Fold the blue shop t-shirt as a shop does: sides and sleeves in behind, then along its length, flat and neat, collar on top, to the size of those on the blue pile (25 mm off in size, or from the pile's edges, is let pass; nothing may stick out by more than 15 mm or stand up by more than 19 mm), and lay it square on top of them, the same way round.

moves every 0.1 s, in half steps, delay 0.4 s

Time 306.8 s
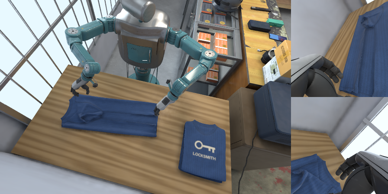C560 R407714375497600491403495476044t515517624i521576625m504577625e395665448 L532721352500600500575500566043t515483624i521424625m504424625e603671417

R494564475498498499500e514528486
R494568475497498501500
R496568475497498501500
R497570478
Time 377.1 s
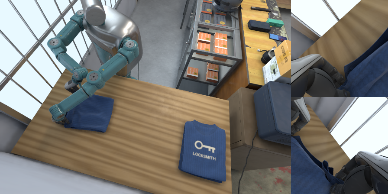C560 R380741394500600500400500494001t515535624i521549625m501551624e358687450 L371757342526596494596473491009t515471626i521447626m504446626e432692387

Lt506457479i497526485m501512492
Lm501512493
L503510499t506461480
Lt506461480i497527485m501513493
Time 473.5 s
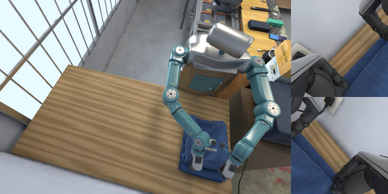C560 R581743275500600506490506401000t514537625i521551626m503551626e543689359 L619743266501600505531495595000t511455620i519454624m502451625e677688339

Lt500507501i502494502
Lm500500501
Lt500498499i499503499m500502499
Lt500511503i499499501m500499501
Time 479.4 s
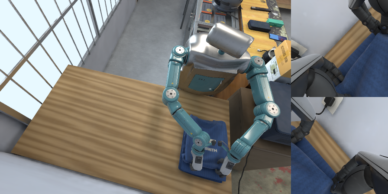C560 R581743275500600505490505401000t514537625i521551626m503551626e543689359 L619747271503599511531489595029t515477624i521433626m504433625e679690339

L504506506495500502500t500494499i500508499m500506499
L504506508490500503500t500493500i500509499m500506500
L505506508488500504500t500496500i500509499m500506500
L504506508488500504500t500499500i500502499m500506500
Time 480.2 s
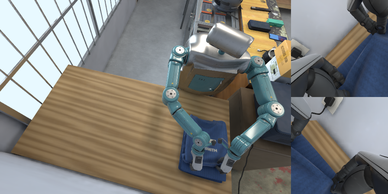C560 R581743275500600505490505401000t514537625i521551626m503551626e543689359 L620746274501600505531495595010t515469625i522444627m504445626e685689339

Lt505464484i497529487m501512492
Lt505461480i495529484m501514492
Lt505461480m500514492
Li495528484
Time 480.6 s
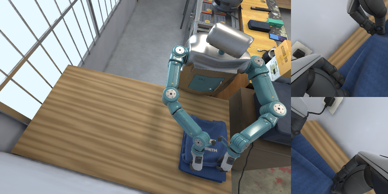C560 R581743275500600505490506401000t514537625i521551626m503551626e543689359 L620746274500600500531501595007t515469625i521445626m504449627e688690339

Lt506461480
Lt506461480i495529484m502515492
hold
hold
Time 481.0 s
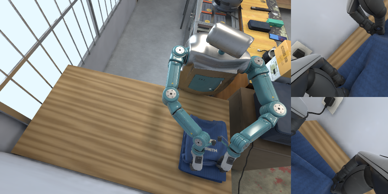C560 R581743275500600505490505401000t514537625i521551626m503551626e543689359 L620746274500600500531500595001t515466624i522450626m504449626e688690340

Lt506460480
hold
R499500497 L502506501
R499500497498500499500 L503504499m500516491
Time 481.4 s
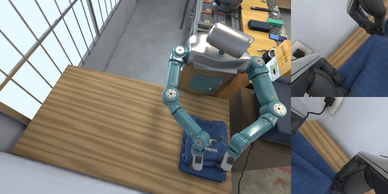C560 R581743275500600505490505401000t514537625i521551626m503551626e543689359 L620746274499600500531500595001t515466624i522450626m504449626e688690340

R499498497 L501500496
R499496497497500501500 L501494496m500516491
R499494496496500501500 L500490494
R498494493 L500488494
R496496492496500501500 L499488491
R497496490 L498486489
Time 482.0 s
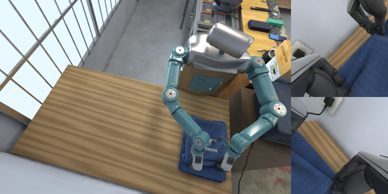C560 R580743275501600505490505401000t514537625i521551626m503551626e542689359 L620746274500600500531500595001t515466624i522450626m505449626e687690339

R497498490497500501500 L497488486
R498498489496500501500 L495490483
R496500488 L495494483
R496500488 L495494483
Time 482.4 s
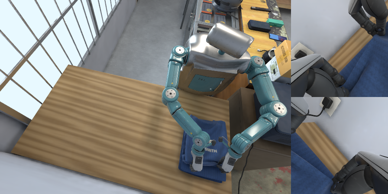C560 R580741274500600502490502400000t514537625i521551626m503551626e542689359 L620743272500600500531500595001t515466624i522450626m505449626e687689339

R498500489496500501500 L496496482
R498500489 L496498482
R497502490 L495500483
R499502491498500499500 L498500487
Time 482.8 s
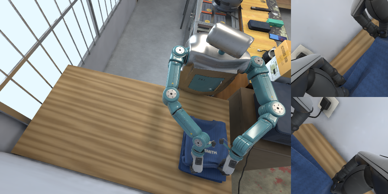C560 R579741271500600500490500400000t514537625i521551626m503552626e543689359 L619741269500600500531500595001t515466624i522450626m505449626e683688339

R498502493 L499500491
hold
L499500497
hold
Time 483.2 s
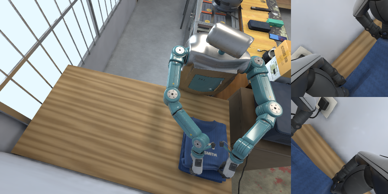C560 R579741269500600498490498401000t514537625i521551626m503552626e545689358 L618741266500600500531500595001t515466624i522450626m505449626e679688339

hold
hold
hold
R499500497 L499500497
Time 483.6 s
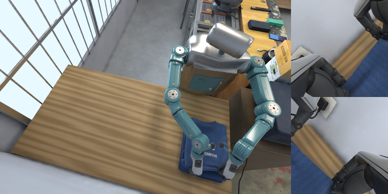C560 R579741268500600497490497401000t514537625i521551626m503552626e546689358 L618741264500600500531500595001t515466624i522450626m505449626e678688339

R499500496 L498500495
R498500493 L499502491
R499502491 L498502489
R500504489 L498504489
R499506491 L498506489
R496508492 L497510490
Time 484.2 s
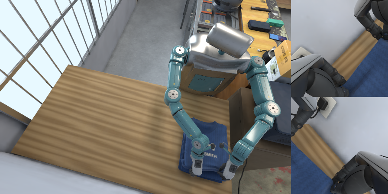C560 R579741268500600497490497401000t514537625i521551626m503552626e546689358 L618741264500600500531500595001t515466624i522450626m505449626e677688339

R498510493 L498512493
R499510496 L498514495
R499508497 L499512496
R499508497 L499510497
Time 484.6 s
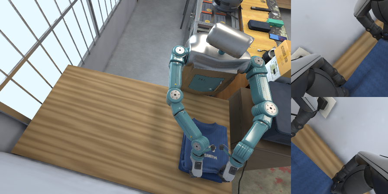C560 R578742266500600497490497401000t514537625i521551626m503552626e549690358 L617741262500600500531500595001t515466624i522450626m505449626e674688339

L501506498
R500504500 L500504500
L500502500
hold
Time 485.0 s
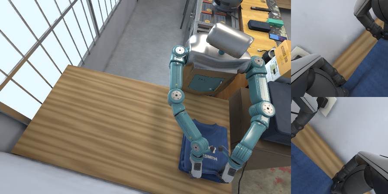C560 R578744265500600497490497401000t514537625i521551626m503552626e551690357 L617744260500600500531500595001t515466624i522450626m505449626e671690339

hold
R499500497497500501500t506541478m502484491 L499500497t505461481m500515491
R499500496496500501500t504528487i498484492m502494495 L499500496497500501500t503473489i497516492m500506495
R499500496496500501500t501500498i500507500m500513500 L498500493496500501500t501499499i499491501m499487499
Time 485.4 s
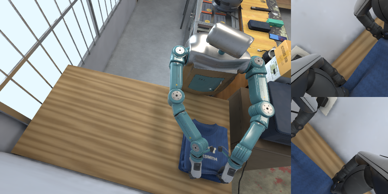C560 R578745265500600497490497401000t514537625i521551626m503552626e551691357 L617745260500600500531500595001t515466624i522450626m505449626e671690339

R499500496496500501500t500480500i500525500m500522499 L498500493496500501500t500517500i499478501m499478500
R498500495496500501500t500475500i499525500m500520499 L498500493496500501500t500521500i499477499m499476499
R497500497496500501500t500479500i499521499m500516499 L498500493496500501500t500522500i499478498
R499498497494500500500t500489499i500508499m500507500 L499500496497500501500t500510500i499490499m500493500
R499498496494500500500 L498500495497500503500m500499500
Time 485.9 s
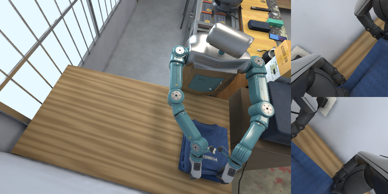C560 R578744264500600495490495401000t515538624i522552626m505555626e551691358 L617744259500600498531502595003t515464624i523447626m505445626e671690340

R499500496496500501500t500497500 L498500493495500502500
R501500496496500501500i500499500 L500500494i500501500
R501500498 Lt500499500
Rt501501500 L498498499t500498500
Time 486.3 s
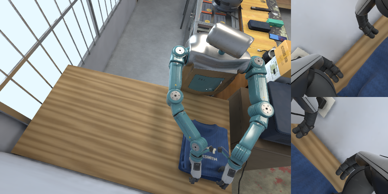C560 R577744263499600491490491401047t515515624i521578625m504577625e549692358 L616744258499600496531504595049t515486624i521422625m504422625e670690340

R498496499 L498496499
R499490497t501502500 L499492497497500501500t500498500
R499482497t500502501 L499484496
R501474498497500501500t500502501 L500476494496500501500
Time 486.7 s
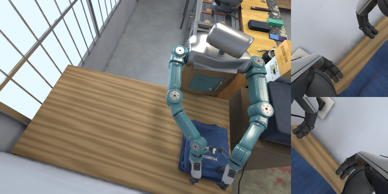C560 R577744262499599488490488401050t515512624i521578625m504578625e548692358 L616744257498600494531507595049t515487624i521422625m504422625e670691340

R499464497e492476497 L498468493
R498458499502500501500 L498462495
R501454504504500499500 L500456500502500501500
R500450511507500498500 L502452505504500499500e507468498
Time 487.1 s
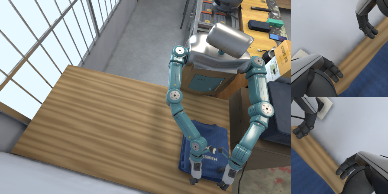C560 R577742262499599488490488401048t516514624i521577625m504578625e548691358 L616743256498600493531508595047t515485624i521422625m504422625e670690339

R499448519509500499500 L509448512505500498500
R501446526509500499500 L510444519505500498500
R501446532509500499500 L515444529507500498500
R503446539511500500500 L517444536509500499500
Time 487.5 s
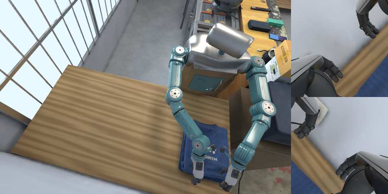C560 R577734262499599488490488401047t516515625i521577625m504578625e547686357 L616735255497600491531509595047t515485624i521422625m504422625e671686339

R503448544511500500500 L517444540510500497500
R504452548511500498500 L516446544508500496500
R504456548511500498500e475468510 L518452545510500497500
R506458549511500500500 L518456545511500498500
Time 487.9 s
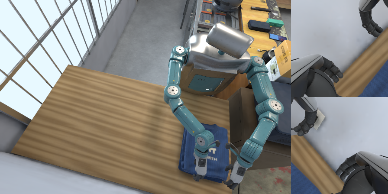C560 R577722268500600494490494401047t516515625i521577625m504578625e543680358 L618723260499600495531505595047t515485624i521422625m504422625e676679338

R506462549511500500500 L516462544512500496500e523468506
R504466546511500498500 L515466542510500495500
R503470544511500498500 L515468540510500497500
R504472542511500500500 L514472537510500497500
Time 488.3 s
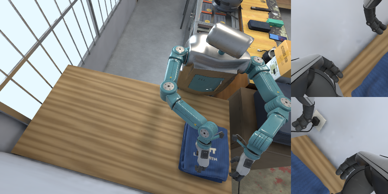C560 R578712278500600502490502401047t516515625i521577625m504578625e537674360 L622712269501600501531498595047t515485624i521422625m504422625e684673339

R505476538509500499500 L513476535510500497500
R505478534509500499500 L511480529510500497500
R505484527 L508484524507500498500
R503488522506500500500 L506488519504500499500
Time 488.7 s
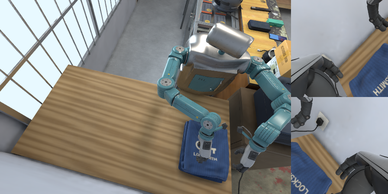C560 R579704288501600509490510401047t516515625i521577625m504578625e533669362 L625704278503600509530491595047t515485624i521422625m504422625e689668340

R503492516 L503492514504500499500
R501494509 L503494510
hold
hold
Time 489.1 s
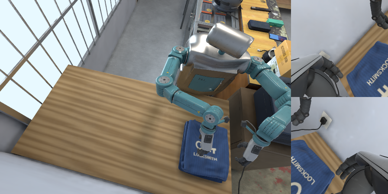C560 R580699296502599515490515402047t516515625i521577625m504578625e531667363 L628699285505599515530485594047t515485624i521422625m504422625e692665341

hold
B499495501
B497483504
B494468508
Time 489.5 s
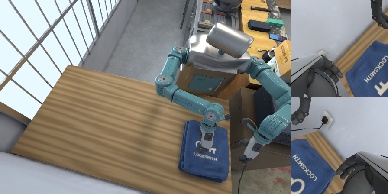C560 R580698298502599517490517402047t516515625i521577625m504578625e531666363 L628698287505599516530483594047t515485624i521422625m504422625e693665341

B493459510
R495498502 B493461510
B495473507
B498489503
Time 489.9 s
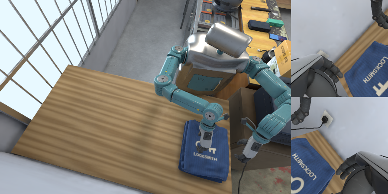C560 R578698299501599517491517402047t516515625i521577625m504578625e529666364 L626698289505598517529483594047t515485624i521422625m504422625e690665342

hold
hold
hold
hold
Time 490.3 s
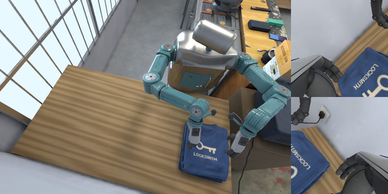C560 R566698303501599517493517402047t516515625i521577625m504578625e515666366 L614698294505599517527483595047t515485624i521422625m504422625e678665349

hold
hold
R500504500 L503502499
R498508499500502500500 L508506496
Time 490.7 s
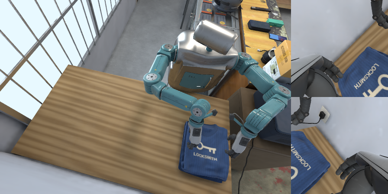C560 R567698303501599517493517402047t516515625i521577625m504578625e516666366 L615698294505599517527483595047t515485624i521422625m504422625e678665349

R499514497497504501500 L514512492497498501500
R499518496496506501500 L519518488497496501500
R498524495496508501500 L524524486496496501500
R496530494496508501500 L530526483496496501500
R496536494496510501500 L535530479496496501500
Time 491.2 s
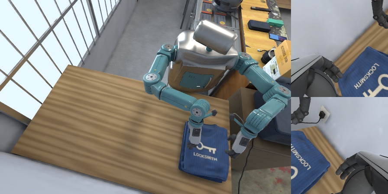C560 R567699303501599517493517402047t516515625i521577625m504578625e515667366 L616699293505599517527483595047t515485624i521422625m504422625e678665349

R496540494496512501500 L538536478496496501500
R496544494495512502500 L539540476493494502500
R494546493493512502500 L541544475493494502500
R494550493493514502500 L542546473494494500500
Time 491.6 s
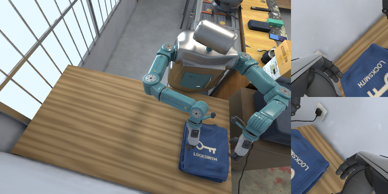C560 R566704302502599514488514402047t516515625i521577625m504578625e514669366 L621703290503599514524486596047t515485624i521422625m504422625e683668350

R494552493493514502500 L542550473494494500500
R495556492493514502500e500522500 L539552474493494502500
R494556493493512502500e500522500 L539554474493494502500
R494556493494508500500e498526499 L535556474493494502500
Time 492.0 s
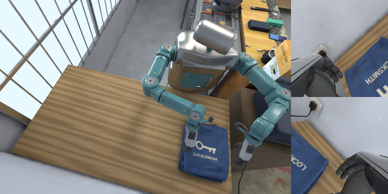C560 R565713300501600509479510403047t516515625i521577625m504578625e513674366 L629711285502600510521490597047t515485624i521422625m504422625e688673351

R492558493496504501500 L530560475495496502500e511524504
R492556493497502501500 L525560477496498501500
R496552494496502501500 L521556482496500501500
R497550497 L515554488496500501500
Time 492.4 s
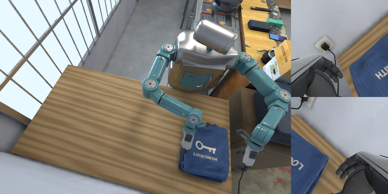C560 R564725299501600504469504405047t516515625i521577625m504578625e513679366 L638723279501600505516495599047t515485624i521422625m504422625e693679353

R501546498497500501500 L507550492
R503538499 L501544496
R503530499 L498536499498500499500
R502522501 L497526501
